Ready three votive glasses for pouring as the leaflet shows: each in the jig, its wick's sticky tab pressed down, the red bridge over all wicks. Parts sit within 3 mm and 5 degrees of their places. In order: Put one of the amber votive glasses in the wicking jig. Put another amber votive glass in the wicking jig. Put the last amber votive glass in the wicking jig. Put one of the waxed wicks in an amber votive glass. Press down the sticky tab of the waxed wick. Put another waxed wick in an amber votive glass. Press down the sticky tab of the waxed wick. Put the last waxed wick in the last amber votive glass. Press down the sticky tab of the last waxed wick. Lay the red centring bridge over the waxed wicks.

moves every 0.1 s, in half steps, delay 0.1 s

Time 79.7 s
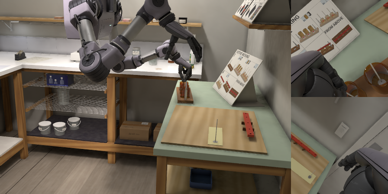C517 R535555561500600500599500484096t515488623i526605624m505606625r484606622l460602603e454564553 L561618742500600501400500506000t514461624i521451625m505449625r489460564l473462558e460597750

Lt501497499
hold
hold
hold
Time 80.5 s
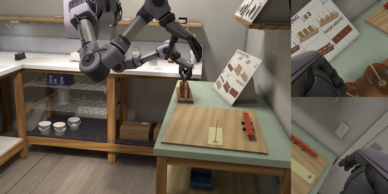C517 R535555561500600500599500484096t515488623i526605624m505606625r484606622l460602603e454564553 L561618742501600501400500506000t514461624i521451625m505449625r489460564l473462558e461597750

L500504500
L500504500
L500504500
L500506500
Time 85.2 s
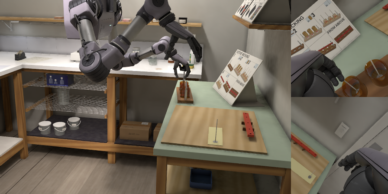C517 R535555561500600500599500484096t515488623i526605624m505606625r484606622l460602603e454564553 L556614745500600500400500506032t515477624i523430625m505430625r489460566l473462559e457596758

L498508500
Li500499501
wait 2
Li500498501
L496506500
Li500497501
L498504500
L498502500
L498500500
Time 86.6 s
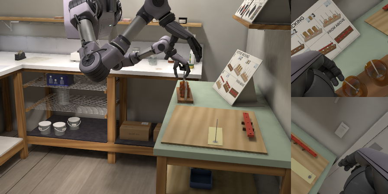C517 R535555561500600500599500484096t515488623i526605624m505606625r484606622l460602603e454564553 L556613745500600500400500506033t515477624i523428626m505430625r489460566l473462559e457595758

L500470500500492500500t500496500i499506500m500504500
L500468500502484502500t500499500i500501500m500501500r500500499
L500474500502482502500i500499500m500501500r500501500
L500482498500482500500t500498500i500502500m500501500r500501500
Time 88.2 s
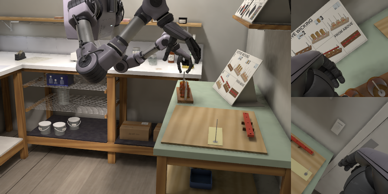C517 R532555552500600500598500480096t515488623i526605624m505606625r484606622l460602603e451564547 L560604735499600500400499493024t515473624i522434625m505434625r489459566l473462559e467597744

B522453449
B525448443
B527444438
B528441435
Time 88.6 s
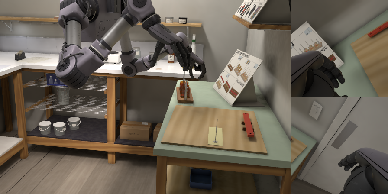C517 R518555516500600500594500465096t515488623i526605624m505606625r484606622l460602603e436564524 L573604693499600500400499508024t515473624i522434625m505434625r489459566l473462559e483597716

B528438433
L498502498500500500500 B528440435
B528440435
B526444439
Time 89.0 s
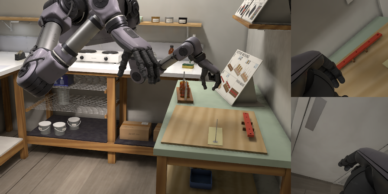C517 R491555474500600500585500448096t515488623i526605624m505606625r484606622l460602603e413564498 L580604637499600501404499527024t515473624i522434625m505434625r489459566l473462559e496597677

B524448443
B522455450
B518463459
L502498504 B514472469
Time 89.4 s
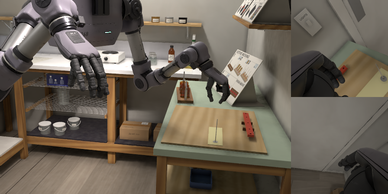C517 R461555442500600500575500434096t515488623i526605624m505606625r484606622l460602603e388564480 L577604587499600501410499544024t515473624i522434625m505434625r489459566l473462559e501597642

B510481479
B505490489
hold
hold
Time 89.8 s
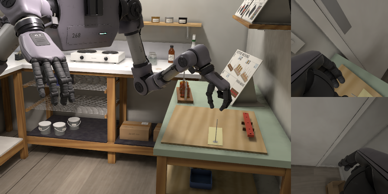C517 R448555431500600500570500429096t515488623i526605624m505606625r484606622l460602603e377564473 L573604567499600501413499550024t515473624i522434625m505434625r489459566l473462559e502597627

hold
hold
hold
hold
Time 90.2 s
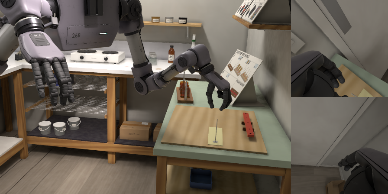C517 R448555431500600500570500429096t515488623i526605624m505606625r484606622l460602603e378564474 L573604567499600501413499550024t515473624i522434625m505434625r489459566l473462559e502597628

L500514498
L500528496
L500540496
L500542496498500498500
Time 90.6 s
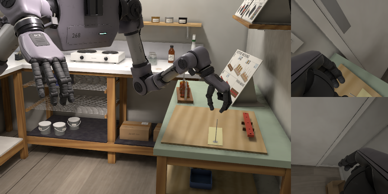C517 R448555431500600500570500429096t515488623i526605624m505606625r484606622l460602603e378564474 L573607567499600501413499550024t515473624i522434625m505434625r489459566l473462559e500597627

L500540498
L500538500
L500534500
L500528500
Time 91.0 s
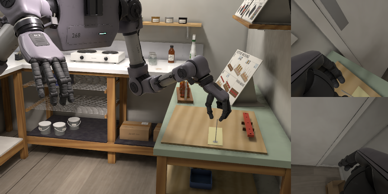C517 R448555431500600500570500429096t515488623i526605624m505606625r484606622l460602603e378564473 L573616566500600500413500550024t515473624i522434625m505434625r489459566l473462559e496598628

L500518500
hold
hold
Lt500499500i500502500m500502500
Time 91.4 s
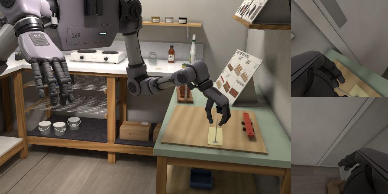C517 R448555431500600500570500429096t515488623i526605624m505606625r484606622l460602603e378564473 L574620566500600500413500550024t515473624i522434625m505434625r489459566l473462559e494598629

Lt500496500i500505500m500505500
hold
Lt500496500i500505500m500505500
Lt500496500i500505500m500505500
Lt500496500i500505500m500505500
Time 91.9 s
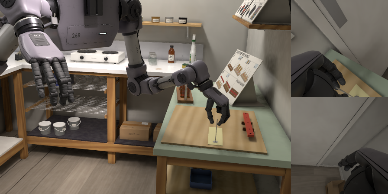C517 R448555431500600500570500429096t515488623i526605624m505606625r484606622l460602603e378564473 L574620566500600500413500550015t515469624i522439625m505439625r489459566l473462559e494598629

Lt500496500i499506500m500505500
Lt500496500i499506500m500505500
Lt500496500i499506500m500505500
Lt500496500m500504500
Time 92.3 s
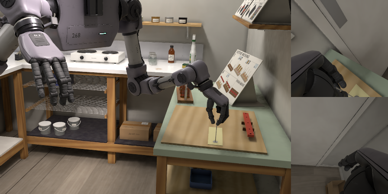C517 R448555431500600500570500429096t515488623i526605624m505606625r484606622l460602603e378564473 L574620566500600500413500550004t515464624i521445626m505445625r489459566l473462559e494598629

Lt500496500m500499500
Lt500496500m500498500
Lt500495500
Lt500499499i500502499m500503499
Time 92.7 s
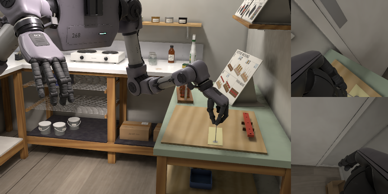C517 R448555431500600500570500429096t515488623i526605624m505606625r484606622l460602603e378564473 L574620566500600500413500550000t515461624i521448626m505447625r489459566l473462559e494598629

Lr500500499l500500499
hold
Li500502500m500502500
L500500502r500500499
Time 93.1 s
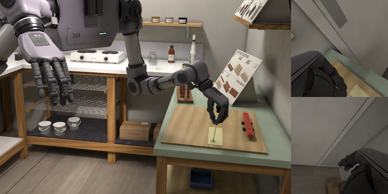C517 R448555431500600500570500429096t515488623i526605624m505606625r484606622l460602603e378564473 L574620566500600500413500550000t515460624i521450625m505449625r489459565l473462559e494598629

hold
L500500502
Lt500499500
hold
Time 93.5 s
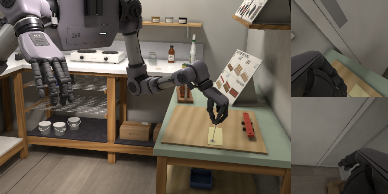C517 R448555431500600500570500429096t515488623i526605624m505606625r484606622l460602603e378564473 L574620567500600500413500550000t515460624i520452625m505450625r489459564l473462558e494598629

hold
L500486500
L500466500
L502442500
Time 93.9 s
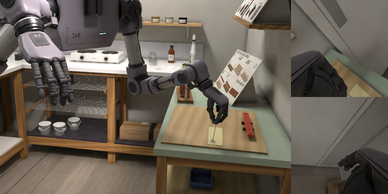C517 R447555431500600500570500429096t515488623i526605624m505606625r484606622l460602603e378564473 L573619567500600500413500550000t515460624i520452625m505450625r489459564l473462558e495598629

L500426500500502500500
L500418500500512500500
L500422500500524502500
L502436500502532502500
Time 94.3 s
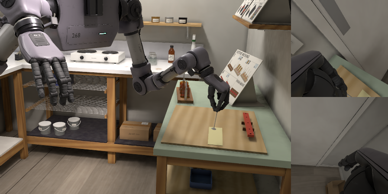C517 R447555431500600500570500429096t515488623i526605624m505606625r484606622l460602603e378564473 L573604567501600500415501553000t515460624i520452625m505450625r489459564l473462558e502597629

L502452500500534502500
L500462500500536502500
L500470500500536500500
L500476498500532500500
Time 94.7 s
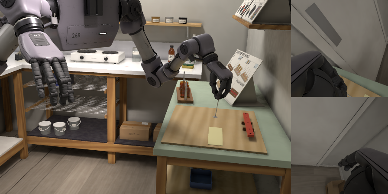C517 R448555431500600500570500429096t515488623i526605624m505606625r484606622l460602603e378564473 L574592567500600501431500572000t515460624i520452625m505450625r489459564l473462558e517589640

L500482500498528502500
L500486500498520502500
L500492500500514502500
L500496498
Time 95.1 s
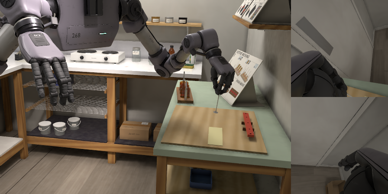C517 R448555431500600500570500429096t515488623i526605624m505606625r484606622l460602603e378564473 L574588567500600501447500585000t515460624i520452625m505450625r489459564l473462558e526579650

L500498500498502500500
hold
L500502500
B499501501
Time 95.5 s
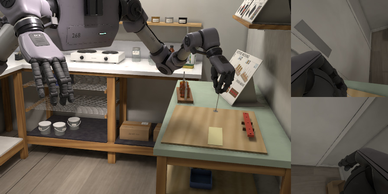C517 R448555431500600500570500429096t515488623i526605624m505606625r484606622l460602603e378564473 L574587567500600500450500586000t515460624i520452625m505450625r489459564l473462558e528577652

B498505504
B495512510
B490520518
B486528526
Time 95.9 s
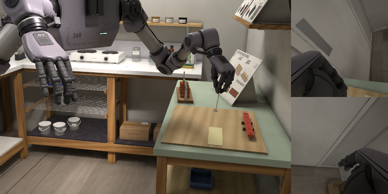C517 R451555433500600500571500429096t515488623i526605624m505606625r484606622l460602603e380564475 L575588571500600500448500586000t515460624i520452625m505450625r489459564l473462558e528578655

B482536533
B478543540
B475549546
B473552549
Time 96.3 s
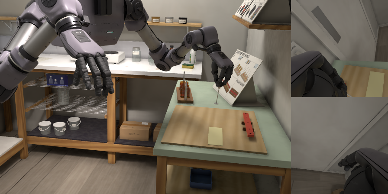C517 R470555452500600500577500437096t515488623i526605624m505606625r484606622l460602603e396564486 L581588600500600500440500580000t515460624i520452625m505450625r489459564l473462558e526578680

B471556552
B469558555
B468560557
B468560557
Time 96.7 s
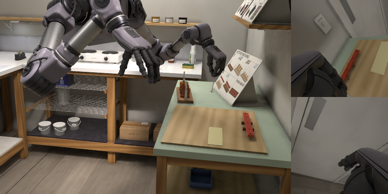C517 R499555486500600500586500450096t515488623i526605624m505606625r484606622l460602603e420564508 L584588650500600500428500570000t515460624i520452625m505450625r489459564l473462558e517577720

B468560556
B469558554
B470556553
B473552549
